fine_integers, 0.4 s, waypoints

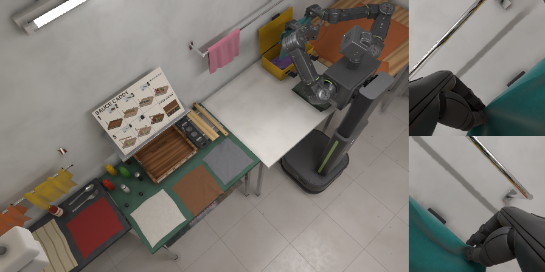R 552 -248 410, 60 0 -80, 80 0 60, 0, tips 13 30 105, 19 43 106, 3 43 106, -11 38 102, -23 40 92. L 552 -82 408, 59 0 -80, -80 1 -59, 2, tips 12 -31 105, 16 -44 106, 3 -47 106, -11 -38 102, -23 -40 92. Base. Camera -370 1198 1821, 43 -24 -87, -64 -76 -10
55220,-24810,40966,18543,18506,6176,32,1270,3012,10544,1895,4285,10571,255,4324,10552,-1096,3818,10214,-2282,3964,9155,55236,-8216,40847,-18499,18603,-6071,162,1235,-3118,10499,1614,-4410,10598,298,-4669,10553,-1083,-3844,10175,-2348,-4030,9181,0,0,0

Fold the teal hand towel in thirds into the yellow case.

59190,-24783,39473,19055,19024,5489,0,1517,5576,9459,1654,2923,9941,401,3725,10215,-1081,3768,10190,-2274,3959,9154,59174,-8085,39365,-18991,19059,-5469,17,1553,-5435,9517,1639,-2959,9967,326,-4059,10257,-1072,-3879,10246,-2342,-4026,9181,79,-38,0
